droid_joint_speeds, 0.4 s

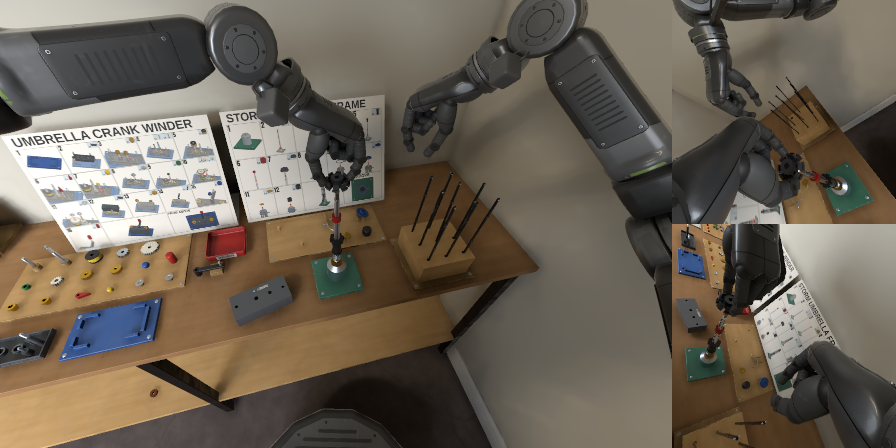R joints 85 36 -51 85 88 -87 -14, 549 -143 316, 0 0 -100, 50 86 0, 7, tips 15 31 125, 15 63 126, 6 43 74, -10 40 66, -22 39 60. L joints 118 31 -100 97 116 -52 -11, 469 5 311, 2 -1 -100, -29 96 -2, 20, tips 15 -22 124, 15 -69 125, 6 -45 62, -10 -42 56, -22 -42 51. Torso joints 255. Base. Head 1 44. Camera 111 1 593, 67 1 -74, 2 -100 0

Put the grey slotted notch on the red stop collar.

[0.00, 0.00, 0.00, 0.00, 0.00, 0.00, 0.00, 0.93, 0.000, 0.000, 0.000, 0.000, 0.000, 0.000, 0.000, 0.000, 0.000, 0.000, 0.000, 0.000, 0.000, 0.000, 0.000, -0.04, 0.01, -0.02, 0.03, -0.05, 0.04, 0.01, 0.94, 0.000, 0.000, 0.000, 0.000, 0.000, 0.000, 0.000, 0.000, 0.000, 0.000, 0.000, 0.000, 0.000, 0.000, 0.000, 0.000, 0.000, 0.000, 0.000, 0.00, 0.00]
